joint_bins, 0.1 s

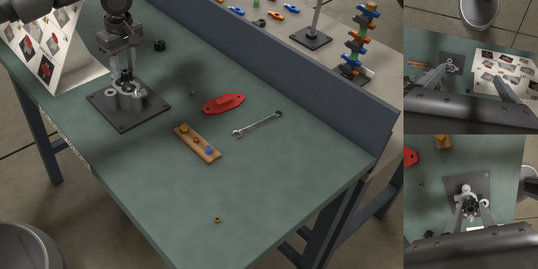R joints 106 12 -121 81 -65 20 61, 593 -148 144, 0 0 -100, -99 -13 1, 38. L joints 147 -7 -130 98 -33 50 -159, 458 -8 367, 0 0 -100, 0 100 0, 110. Torso joints 776. Base. Camera 201 -953 803, 44 54 -72, 79 -62 2

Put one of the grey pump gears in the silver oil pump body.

127 127 127 126 129 129 124 65 128 128 128 128 128 128 128 255 128 128 128 128
